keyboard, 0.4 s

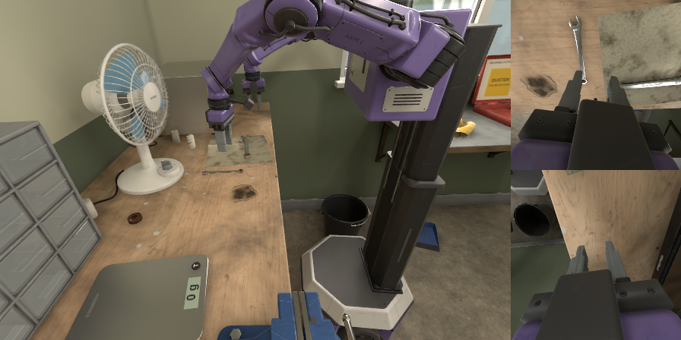R -22 340 1089, 0 100 0, -100 0 -6, 31. L -118 342 723, 0 100 0, 25 0 97, 42. Base. Camera 592, -3 53 85, 100 5 0

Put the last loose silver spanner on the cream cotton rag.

L> a11 f21 s26 q10
